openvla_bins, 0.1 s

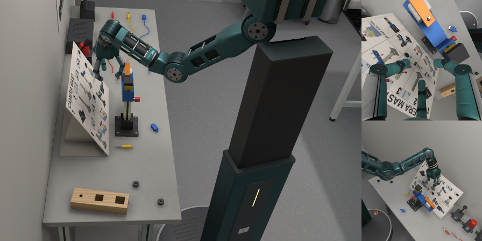R -290 -187 1769, -7 73 68, 44 63 -64, 59, tips 0 -38 152, 33 19 152, -32 19 153. Base. Camera 1360, 12 -73 -68

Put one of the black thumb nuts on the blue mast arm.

130 146 119 128 130 131 101 128 128 128 128 128 128 128 128 128 128 128 128
